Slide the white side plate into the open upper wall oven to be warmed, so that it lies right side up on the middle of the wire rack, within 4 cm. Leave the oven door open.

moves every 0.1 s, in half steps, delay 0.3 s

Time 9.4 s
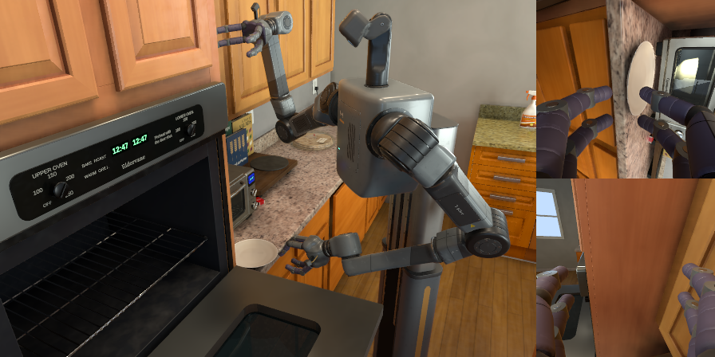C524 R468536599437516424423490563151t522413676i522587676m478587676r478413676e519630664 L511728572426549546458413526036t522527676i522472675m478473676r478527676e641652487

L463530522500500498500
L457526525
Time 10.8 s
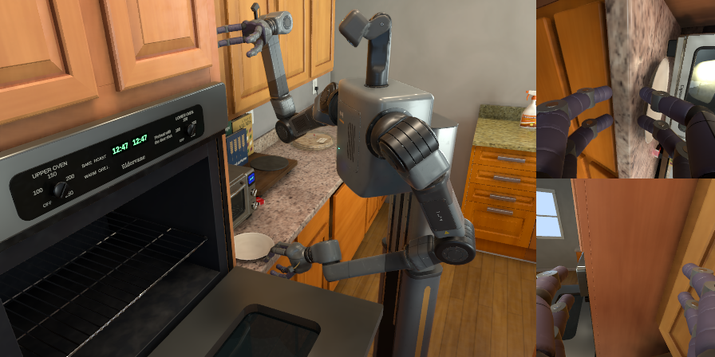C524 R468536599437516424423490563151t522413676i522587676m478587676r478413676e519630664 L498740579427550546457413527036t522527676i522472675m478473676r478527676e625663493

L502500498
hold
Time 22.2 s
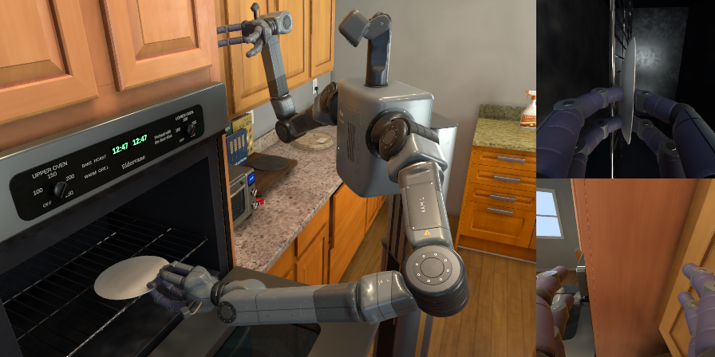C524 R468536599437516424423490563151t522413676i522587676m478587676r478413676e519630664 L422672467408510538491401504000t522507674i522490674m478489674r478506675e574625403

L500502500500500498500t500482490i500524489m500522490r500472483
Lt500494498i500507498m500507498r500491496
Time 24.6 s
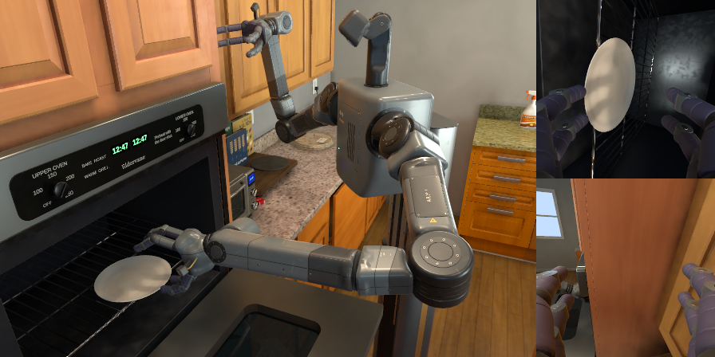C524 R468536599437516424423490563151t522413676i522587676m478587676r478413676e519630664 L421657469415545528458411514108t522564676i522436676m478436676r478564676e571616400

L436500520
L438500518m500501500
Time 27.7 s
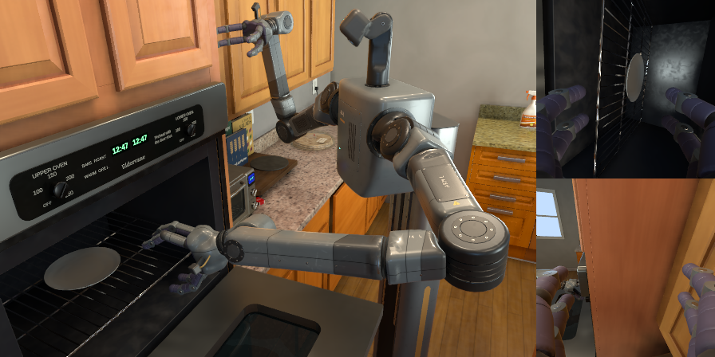C524 R468536599437516424423490563151t522413676i522587676m478587676r478413676e519630664 L433649459414543527459410513108t522564676i522436676m478436676r478564676e584602396

hold
hold
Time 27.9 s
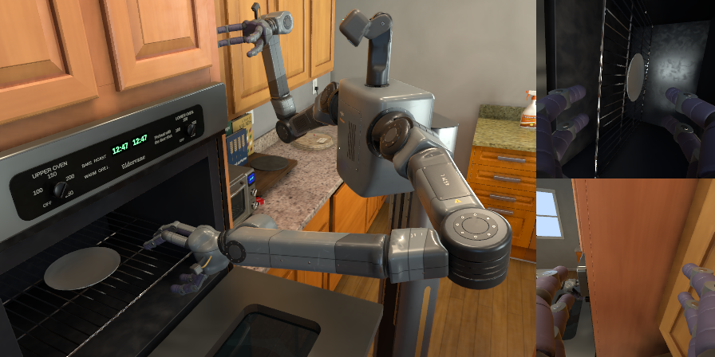C524 R468536599437516424423491563151t522413676i522587676m478587676r478413676e519630664 L433650460414544527458410513108t522564676i522436676m478436676r478564676e584602396

hold
hold
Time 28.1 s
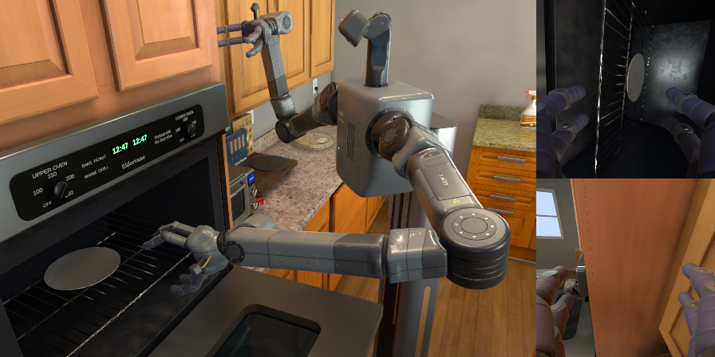C524 R467536599437516424423491563151t522413676i522587676m478587676r478413676e519630664 L433650460414544527458410513108t522564676i522436676m478436676r478564676e584602396

hold
hold
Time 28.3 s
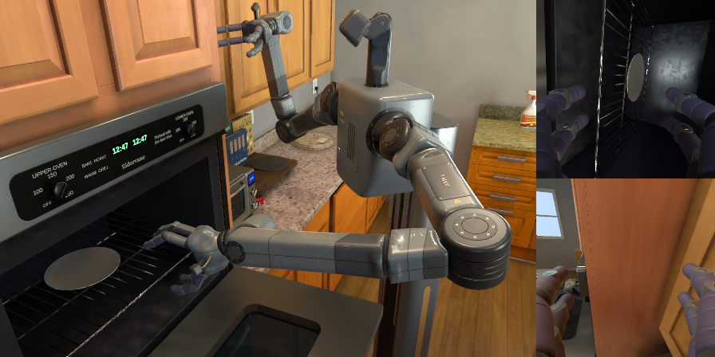C524 R468536599437516424423490563151t522413676i522587676m478587676r478413676e519630664 L433650459414544527458410513108t522564676i522436676m478436676r478564676e584602396

hold
hold
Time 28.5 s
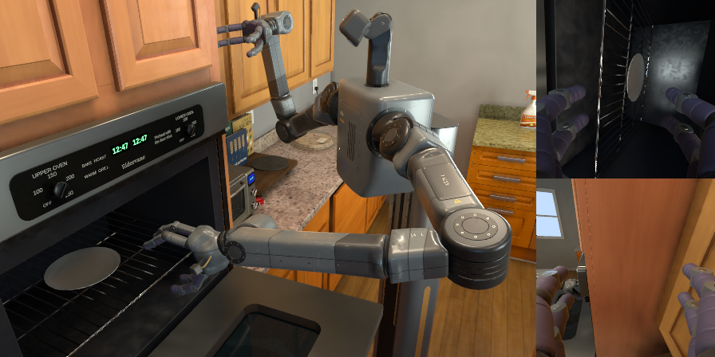C524 R468536599437516424423490563151t522413676i522587676m478587676r478413676e519630664 L433650460414544527458410513108t522564676i522436676m478436676r478564676e584602396

hold
hold
hold
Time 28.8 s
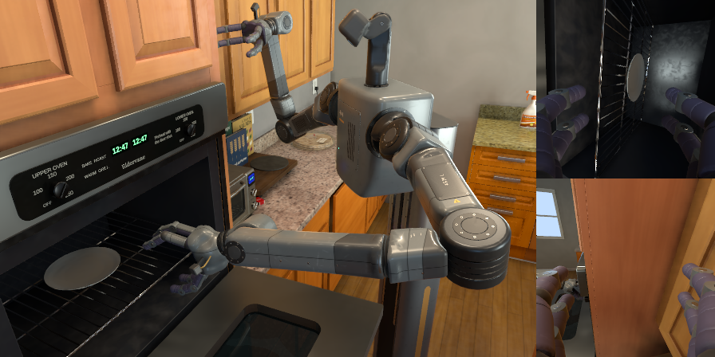C524 R468536599437516424423490563151t522413676i522587676m478587676r478413676e519630664 L433650460414544527458410513108t522564676i522436676m478436676r478564676e584602396

hold
hold
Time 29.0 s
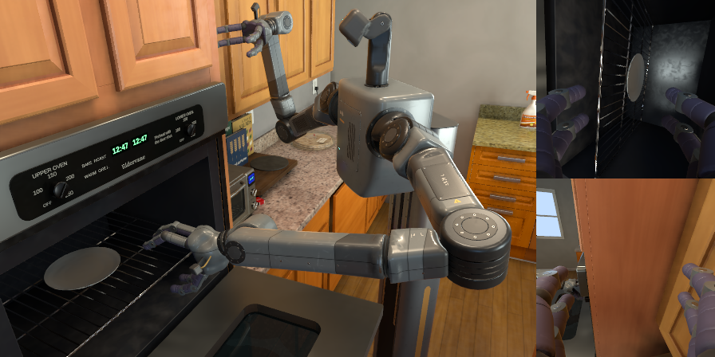C524 R468536599437516424423490563151t522413676i522587676m478587676r478413676e519630664 L433650460414544527458410513108t522564676i522436676m478436676r478564676e584602396

hold
hold
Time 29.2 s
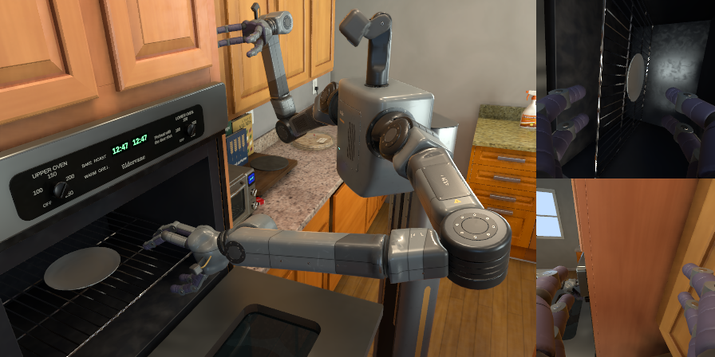C524 R468536599437516424423490563151t522413676i522587676m478587676r478413676e519630664 L433650460414544527458410513108t522564676i522436676m478436676r478564676e584602396

done
